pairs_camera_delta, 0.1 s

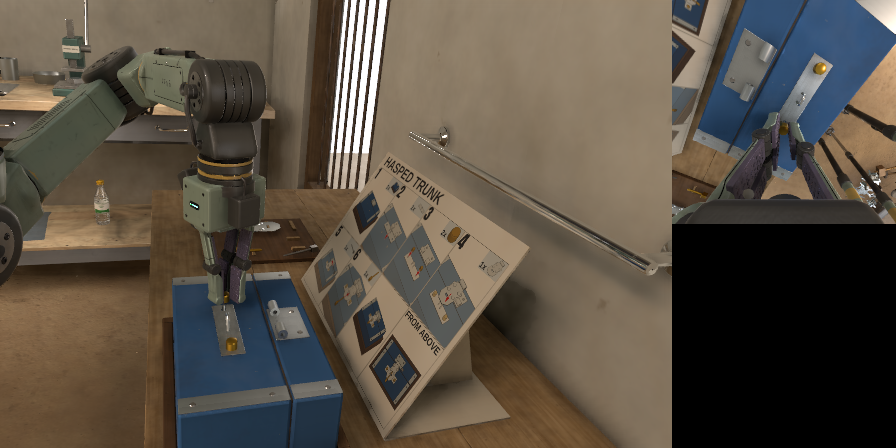R -143 81 666, -9 92 38, -67 22 -71, 10. Base. Camera 1298, 10 -92 -38

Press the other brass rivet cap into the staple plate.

position x=-1 y=+7 z=+3 rotation rx=-0.1 ry=+0.4 rz=+0.2 grip=-10 | base forward=+0 left=+0 turn_left=+0.0
